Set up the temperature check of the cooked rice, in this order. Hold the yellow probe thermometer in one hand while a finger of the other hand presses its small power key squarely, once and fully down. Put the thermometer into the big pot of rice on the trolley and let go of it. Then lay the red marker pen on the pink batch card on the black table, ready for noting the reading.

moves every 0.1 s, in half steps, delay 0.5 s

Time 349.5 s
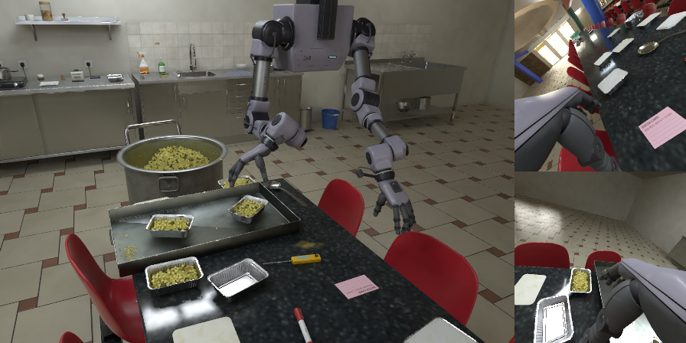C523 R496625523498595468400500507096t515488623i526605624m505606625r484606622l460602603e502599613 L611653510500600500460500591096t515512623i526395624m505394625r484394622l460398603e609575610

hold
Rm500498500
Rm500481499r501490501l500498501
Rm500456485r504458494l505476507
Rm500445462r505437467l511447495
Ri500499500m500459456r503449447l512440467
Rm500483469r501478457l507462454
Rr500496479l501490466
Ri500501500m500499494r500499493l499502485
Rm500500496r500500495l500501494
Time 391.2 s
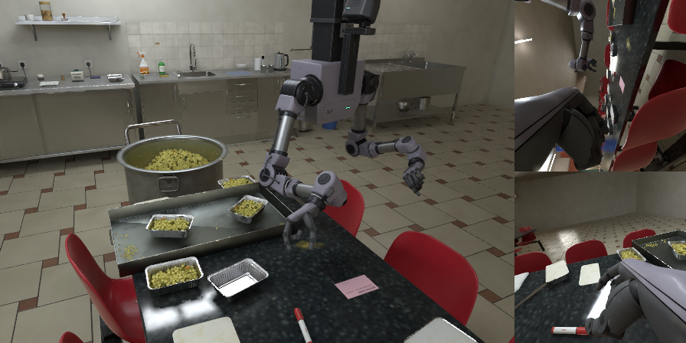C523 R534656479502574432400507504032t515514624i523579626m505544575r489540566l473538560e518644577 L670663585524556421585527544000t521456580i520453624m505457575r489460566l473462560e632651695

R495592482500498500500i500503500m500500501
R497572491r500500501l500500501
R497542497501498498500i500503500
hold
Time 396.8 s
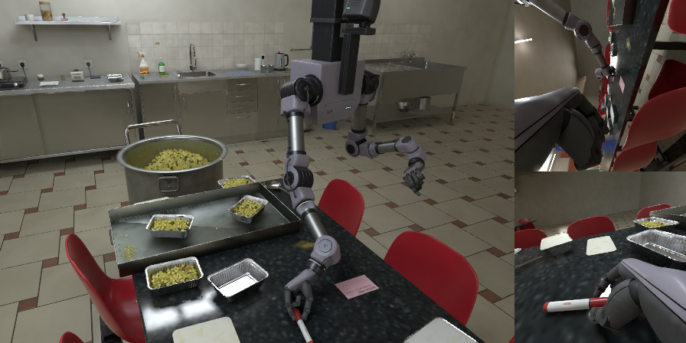C523 R533702457504574433400507503006t514531624i522561625m505544567r489540559l473538554e541639563 L671663585524556421585527544000t521456580i520453624m505457575r489460566l473462560e633651695

R533492516512464495500
R534496517510464495500t502508498i499492497r500501500l500501499
R536500520508464494500
R536500520508464496500
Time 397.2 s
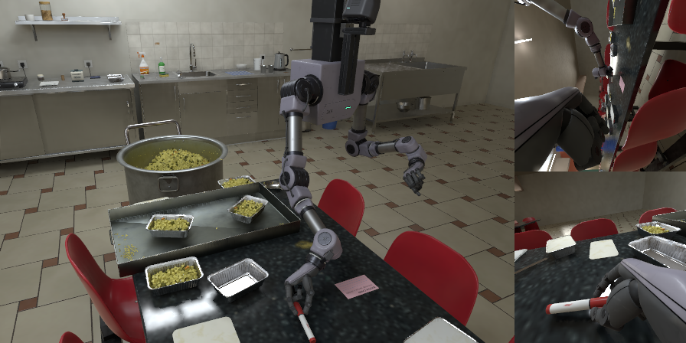C523 R535696457509576436400508496006t515531624i522561625m505544564r488542557l473539552e535642567 L670663585524556421585527544000t521456580i520453624m505457575r489460566l473462560e633651695

R535500521505464497500
R537498524503464497500
R537496528503464497500
R537496528501464496500
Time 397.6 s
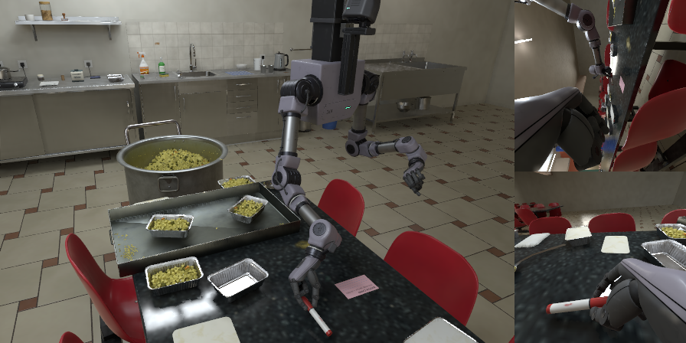C523 R543695461527580446405512471006t515532624i522561625m505545563r488543556l472540551e529644572 L670663585523556421585527544000t521456580i520453624m505457575r489460566l473462560e633651695

R537494528501464496500
R537494530499462496500
R538492533497464495500
R537492537497464497500
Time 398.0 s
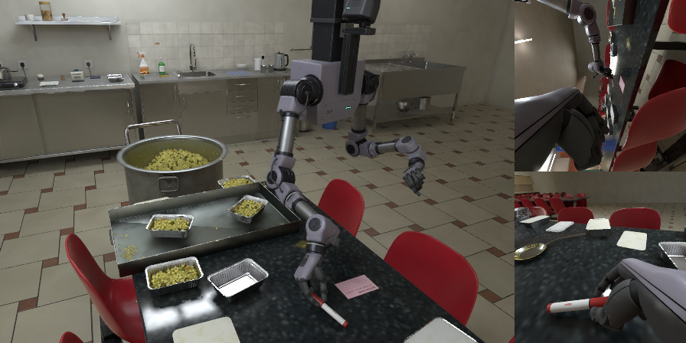C523 R552695467541581458416516448006t515532624i522560625m505545563r488543556l472540551e524645577 L671663585524556421585527544000t521456580i520453624m505457575r489460566l473462560e633651695

R538490539495462496500
R536490539493464496500
R534490538493466496500
R536490540491464495500
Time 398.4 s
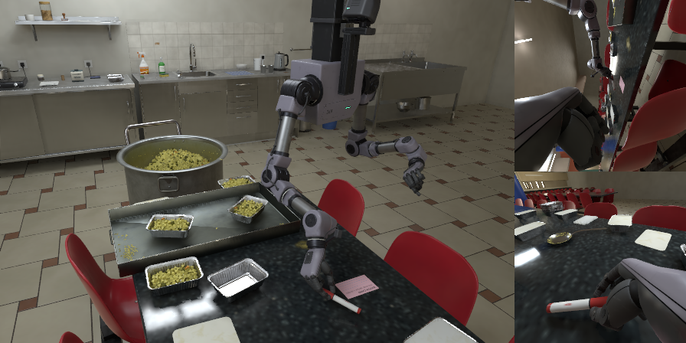C523 R560693473552580471433517428006t515532624i522560625m505545563r488543556l472540551e519645582 L671663585524556421585527544000t521456580i520453624m505457575r489460566l473462560e633651695

R537492543489464495500
R529504541489470495500
R523520532491476495500
R516534522493482496500
